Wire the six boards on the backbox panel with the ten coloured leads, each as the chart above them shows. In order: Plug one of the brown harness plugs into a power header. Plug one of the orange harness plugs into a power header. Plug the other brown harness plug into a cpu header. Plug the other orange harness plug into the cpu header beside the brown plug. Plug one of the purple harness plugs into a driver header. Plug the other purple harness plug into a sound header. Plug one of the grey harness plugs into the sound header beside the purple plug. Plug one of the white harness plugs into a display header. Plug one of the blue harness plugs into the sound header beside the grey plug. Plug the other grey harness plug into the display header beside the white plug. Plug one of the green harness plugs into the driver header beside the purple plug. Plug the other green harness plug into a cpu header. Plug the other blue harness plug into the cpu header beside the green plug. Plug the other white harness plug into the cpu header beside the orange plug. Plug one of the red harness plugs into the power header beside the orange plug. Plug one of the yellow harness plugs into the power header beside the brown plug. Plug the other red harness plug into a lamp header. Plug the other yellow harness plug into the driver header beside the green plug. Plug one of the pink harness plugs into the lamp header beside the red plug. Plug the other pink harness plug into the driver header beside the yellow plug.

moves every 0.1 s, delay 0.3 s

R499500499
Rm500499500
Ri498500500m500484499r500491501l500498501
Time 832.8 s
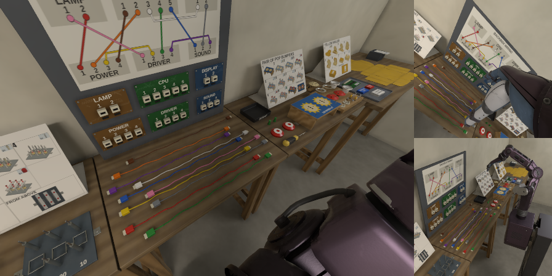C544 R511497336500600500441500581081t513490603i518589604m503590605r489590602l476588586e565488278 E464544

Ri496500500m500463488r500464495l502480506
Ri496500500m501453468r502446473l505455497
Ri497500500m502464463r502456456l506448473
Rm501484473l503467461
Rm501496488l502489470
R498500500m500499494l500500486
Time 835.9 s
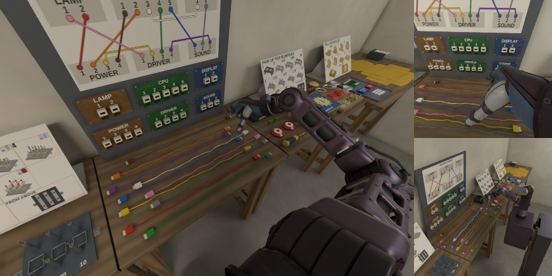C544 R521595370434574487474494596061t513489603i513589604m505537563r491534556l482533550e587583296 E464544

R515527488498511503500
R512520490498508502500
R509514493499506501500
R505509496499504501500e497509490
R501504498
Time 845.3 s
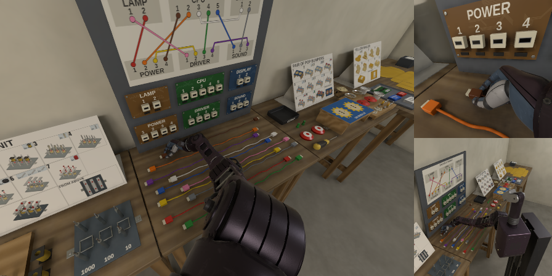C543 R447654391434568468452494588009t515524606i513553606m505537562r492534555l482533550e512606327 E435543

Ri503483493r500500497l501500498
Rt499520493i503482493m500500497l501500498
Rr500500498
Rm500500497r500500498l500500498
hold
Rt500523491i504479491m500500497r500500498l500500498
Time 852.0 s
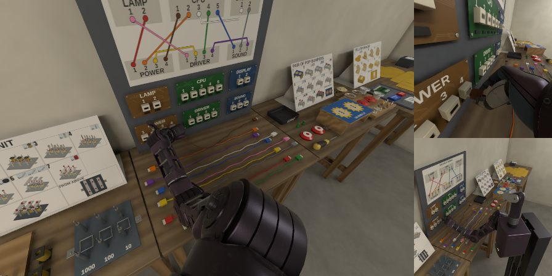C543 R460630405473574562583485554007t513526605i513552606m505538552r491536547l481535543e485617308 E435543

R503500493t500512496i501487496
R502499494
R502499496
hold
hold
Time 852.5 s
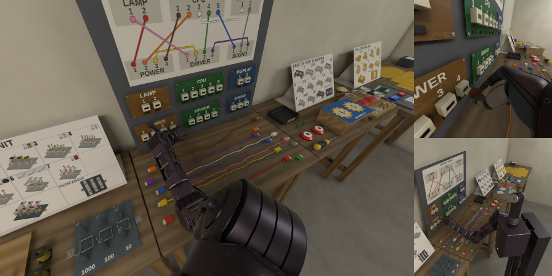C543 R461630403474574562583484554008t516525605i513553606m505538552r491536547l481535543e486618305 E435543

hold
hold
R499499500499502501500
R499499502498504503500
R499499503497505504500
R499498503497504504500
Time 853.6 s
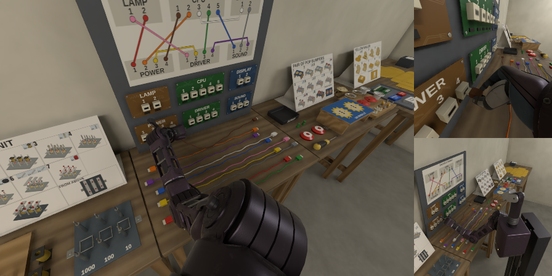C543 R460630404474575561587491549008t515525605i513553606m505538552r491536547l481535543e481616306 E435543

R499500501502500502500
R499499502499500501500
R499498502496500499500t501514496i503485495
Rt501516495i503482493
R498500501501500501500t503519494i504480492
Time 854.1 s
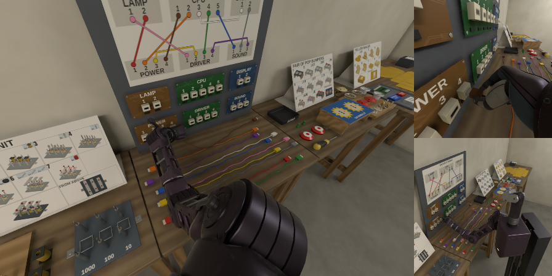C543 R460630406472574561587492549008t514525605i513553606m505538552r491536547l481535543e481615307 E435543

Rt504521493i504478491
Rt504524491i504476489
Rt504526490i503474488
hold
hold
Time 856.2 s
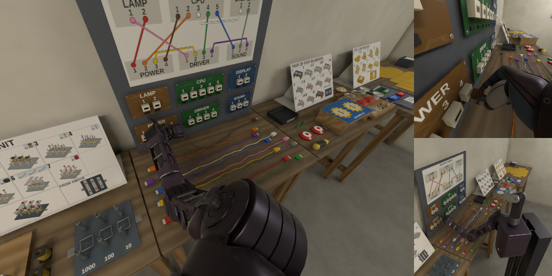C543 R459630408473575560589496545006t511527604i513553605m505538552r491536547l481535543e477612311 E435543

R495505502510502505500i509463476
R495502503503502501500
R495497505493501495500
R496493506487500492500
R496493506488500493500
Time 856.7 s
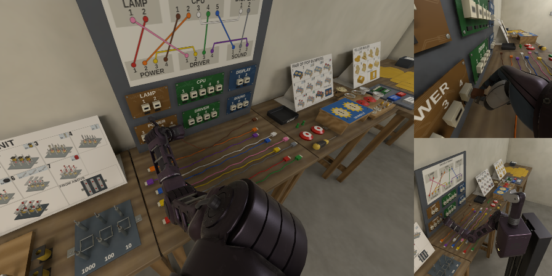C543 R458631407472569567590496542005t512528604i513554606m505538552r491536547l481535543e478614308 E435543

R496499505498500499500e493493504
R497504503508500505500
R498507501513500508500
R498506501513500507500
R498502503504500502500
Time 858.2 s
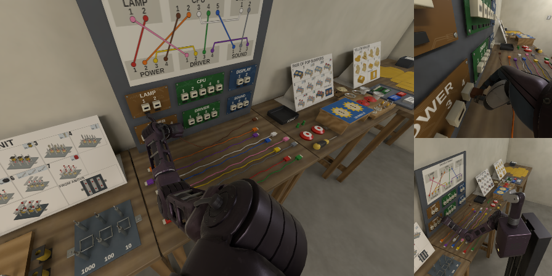C543 R458630408475575561591496542006t514528604i513553605m505538552r491536547l481535543e475611310 E435543

R499499501500500500500t505520492i504478491
R500499499t499500500i500499500
Rt500498500i500502500
R500499498t500497500i499504500
R502498495t501492500i500507500m500500502r500500501l500500501
R504496491t500492500i500507500m500499506r500498505l501498504
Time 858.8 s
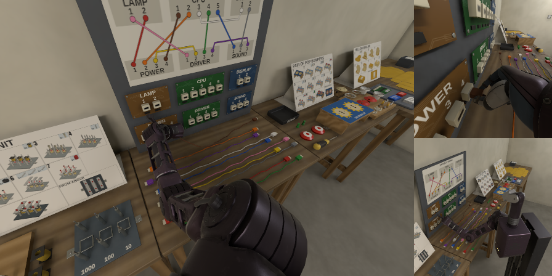C543 R458630407475575561591496542009t513525604i513555606m505538552r491536547l481535543e476611309 E435543

R507493485t499495500i500503500m500498506r500499504l501499503
R510492481i500499500m500499506r500498504l501498504
R511492481m500500504r500499504l501499503
R508493485t499501500m500500503l500499503
R505496491r500501503
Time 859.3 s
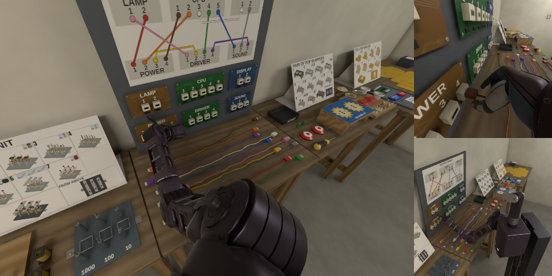C543 R461628402475575561591496542018t513518604i513561606m505536559r492534551l482534546e477615304 E435543

Rm500500501r500500502l500500501
Rm500500501r500500501
hold
hold
R501498496500498500500
R503498493500494500500
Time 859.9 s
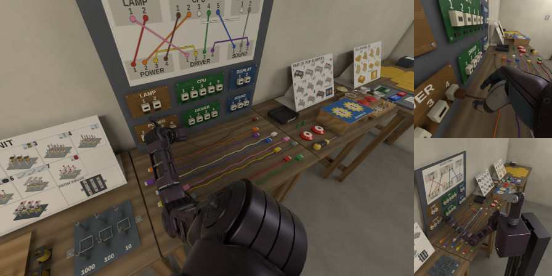C543 R464626398475575561591496542017t513519604i513560606m505536562r492534555l482533550e478617301 E435543

R506499488500490501500
R508498483500486501500
R509497480500483501500
R509498480500482501500
R509498480500482501500
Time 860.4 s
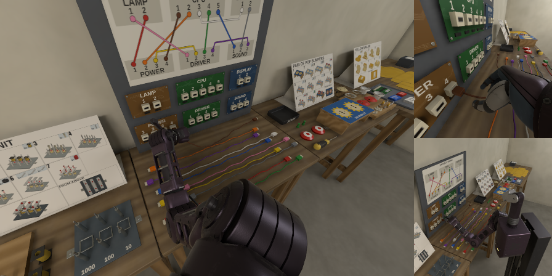C543 R466626393466575557584497554017t512519604i513560606m505536562r492534555l482533550e483621296 E435543

R509497480500482502500e535510490
R509497480500482502500
R509498480501482501500
R508498481501482501500e544504496
R506498482500482502500e551500502
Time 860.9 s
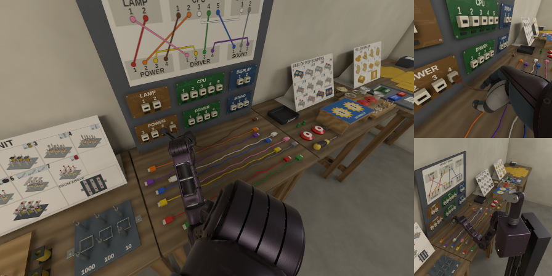C543 R470625382448574542562499579017t512519604i513560606m505536562r492534555l482533550e500627290 E435543

R502502485500482502500e551495505
R495506490500482502500e544492508
R486511496500481501500e532491512
R481515500500481501500
R478517502500481501500
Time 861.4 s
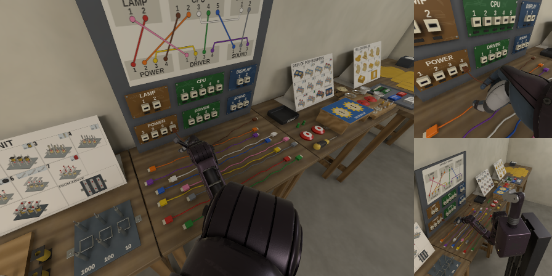C543 R471625374435572523532499595017t512519604i513560606m505536562r492534555l482533550e523627290 E435543

R477517502500482502500
R477516503500482502500
R477516503500482501500
R477517503500482501500
R477517503500482502500
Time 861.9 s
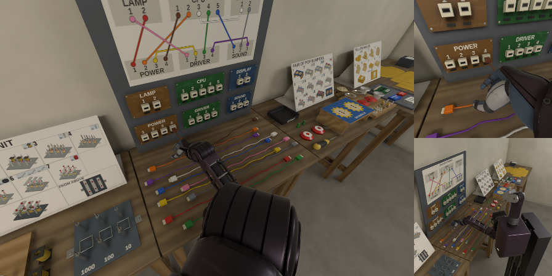C543 R460634374429570499498499600017t512519604i513560606m505536562r492534555l482533550e531622298 E435543

R478516503500482501500
R479514503501484501500
R484511502501488501500
R489507501500492501500
R495502500500496500500
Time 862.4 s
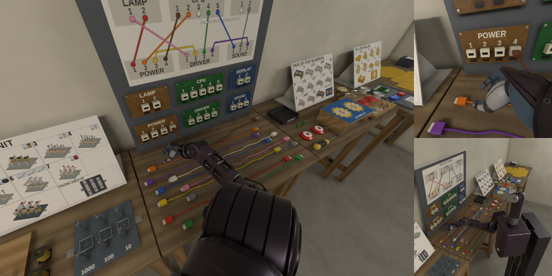C543 R448643375431569476466499594017t512519604i513560606m505536562r492534555l482533550e530615312 E435543

R498500499
hold
hold
hold
hold
R495503496501499501500
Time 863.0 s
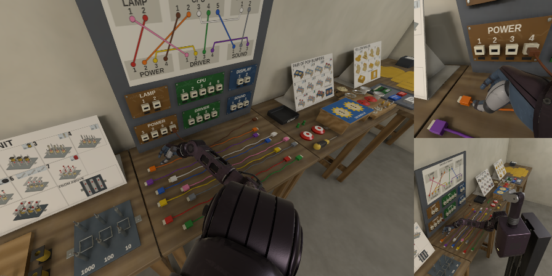C543 R445644375433569472459498591017t512519604i513560606m505536562r492534555l482533550e527614315 E435543

R489507494
R483511491502498501500
R480513490502498501500
R486514493
R493514496501499500500
R498512498
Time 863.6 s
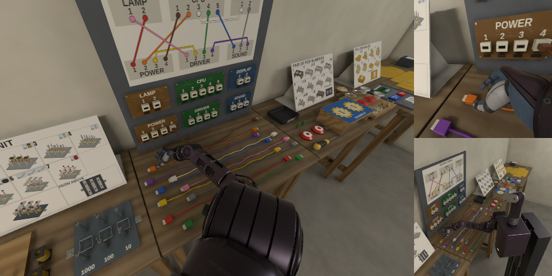C543 R439649372432568471457496590017t512519604i513560606m505536562r492534555l482533550e523616313 E435543

R500509499
hold
hold
Rt498499500
Rt498504500i500494499
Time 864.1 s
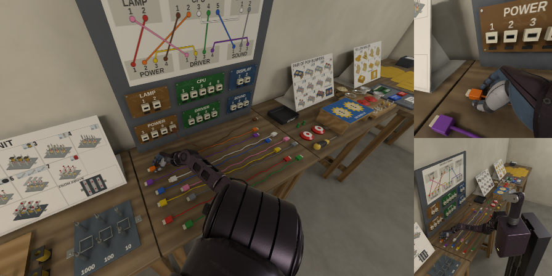C543 R437654371433568471456495590016t514520604i513560606m505536562r492534555l482533550e520617313 E435543

R499501499
Ri500494500
Rt498504500i500496500
Rt498504500i500496500
Rt498505500i500495500
Rt498504499i500496499
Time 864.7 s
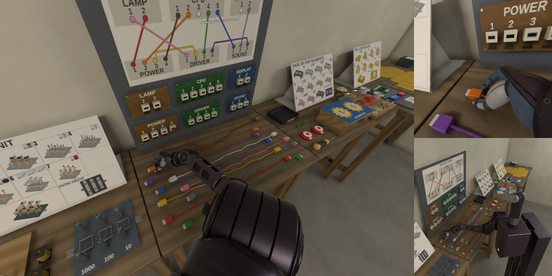C543 R437654371433568471456495590011t515522605i513554605m505536562r492534555l482533550e520617313 E435543

Rt499511497i502490497m500500498r500500498l500501499
Rt500517494i503484493m500500497l501500498
Rt499518494r500500497
Rt499519493i503483493m500500497l501501498
Rt499519494m500500497r500500498l501500498
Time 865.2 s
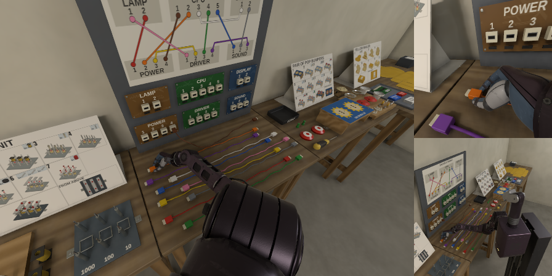C543 R437654371433568471456495590008t515524605i513551605m505536560r492534554l482533548e520617313 E435543

Rr500500498
Rm500500497r500500498l500500498
hold
R499498499t500524491i503478491m500500497r500500498l500500498
R499494499t500525490i503477490r500501498l500501498
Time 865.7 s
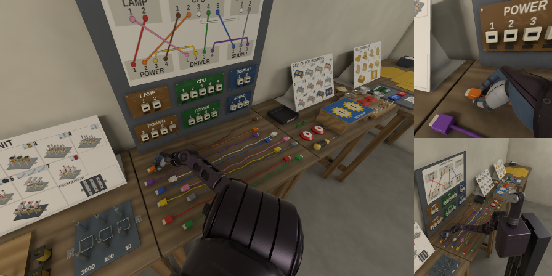C543 R437654371433568471456495590007t515524604i514551605m506537556r492533550l482533545e520617313 E435543

R500488500500502500500t501522492i503479491m500501498
R501483499500506500500t500514496i502486495r500501498
R501482498500510500500t500511497i501489496m500501499l500501499
R502483498499514500500r500501499
R502485499499517500500
R502486499500519499500t501514496i502487496r499501500
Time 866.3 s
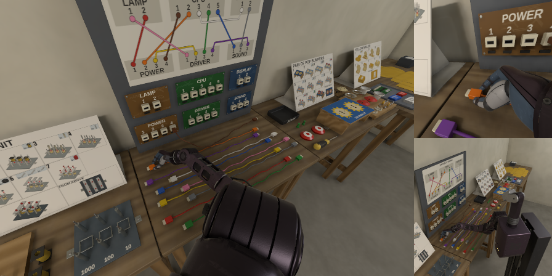C543 R438648371431568477464495593008t514524604i513551605m506538553r492534548l482535543e522618310 E435543

R502486499500519499500r499501500
R502487499500519499500t502516495i503485495
R502487499499520499500t502518494i503482493
R503487499499520499500t502521493i503480492e476507480
R502487499500519499500t503523491i504478490e485503489
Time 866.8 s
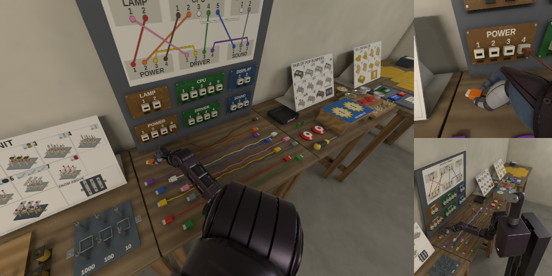C543 R439641372427569500496496600008t514524604i513552606m506538553r491536547l482535543e514626297 E435543

R501487499500519499500t503525490i505476489e488501495
R501487499499519499500t502521492i504479491e488500498
R502487499499519499500t501519493i503481492r500501499e488499502
R502488501500520499500t500511497i502488496e485498502
R502491504500520499500
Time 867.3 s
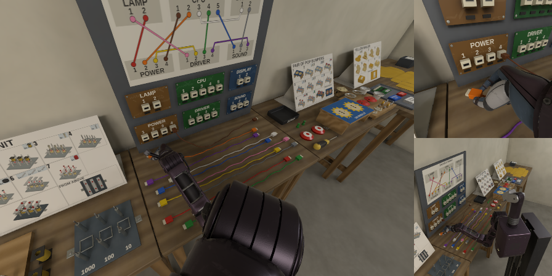C543 R441634373432570522529498596007t515525604i513551605m506538553r491536547l482535543e505627291 E435543

R503493506500519499500t500512496i502487495
R504495507500519499500t501513496
R504496509500519499500t501512497i502488496e469493497
R504497510499519499500
R504498510499519499500t501515496i502486496
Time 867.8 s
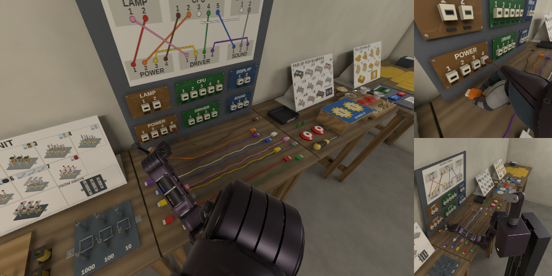C543 R443630376445571544561498580008t514524604i513551605m506538553r491537547l482535542e493626290 E435543

R504498510500519499500t501512497i502489497e469488501
R501498512500515499500i502488496e468486501
R497500513500511499500t501514496i502485495e471485504
R494502515500507500500t501512497i502487496e479486509
R491504516i502488496
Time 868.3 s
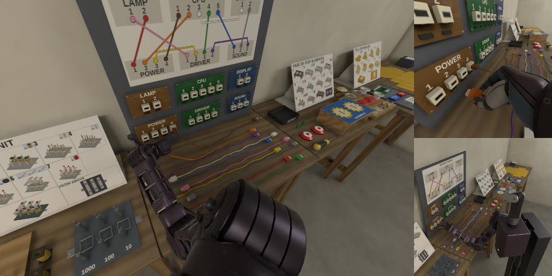C543 R446629382464572559584498554008t514525604i513552606m506538553r491537547l482535542e477620290 E435543

R492504515
R494502510
R497500505
hold
hold
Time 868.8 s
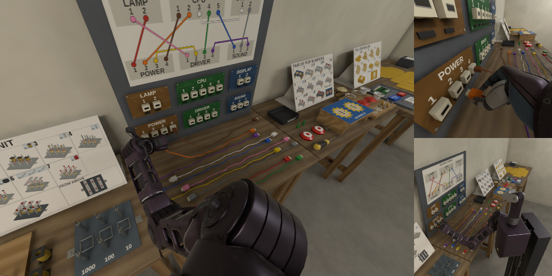C543 R442631390469572562588498547008t514524605i513552606m506538553r491537547l482535542e470615296 E435543

hold
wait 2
R498499500502502498500
R496499502503504496500
R497498502
R498498502501502499500
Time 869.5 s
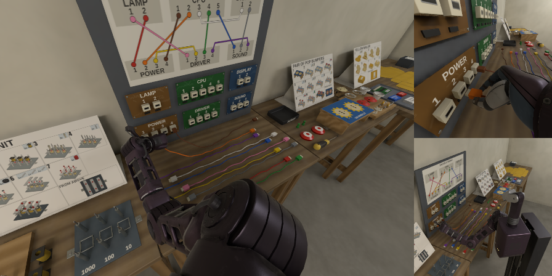C543 R442631392469572562588497547008t514524605i513552606m506538553r491537547l482535542e470614297 E435543

R499499502501501500500
R499499502
R499499501501499501500
R499499501502499502500t502513496i502487495
R499499502499500501500t503515495i503484494
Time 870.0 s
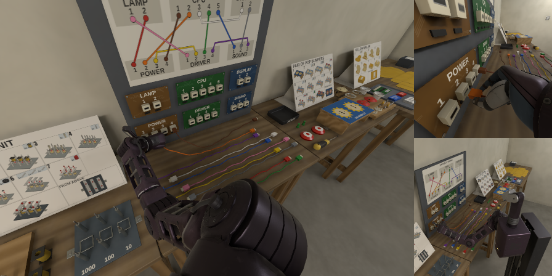C543 R440631393475571565590493543008t514524605i513552606m506538553r491537547l482535542e469612299 E435543

R498498502496500499500t503518494i503482493
R498499502498500500500t504520493i504480492
R498501502501500501500t504522492i504477490
Rt505524490i503475488
R498501501500500501500t503525490
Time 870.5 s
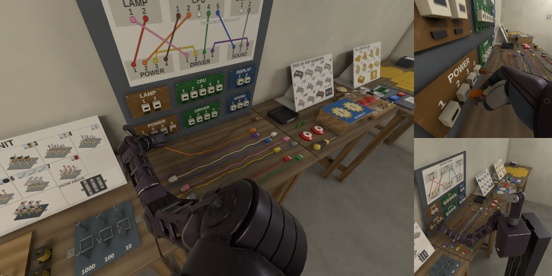C543 R440630394474572564590494543007t513525604i513552605m506538553r491537547l482535542e468611300 E435543

Ri501475488
R499500500
hold
hold
hold
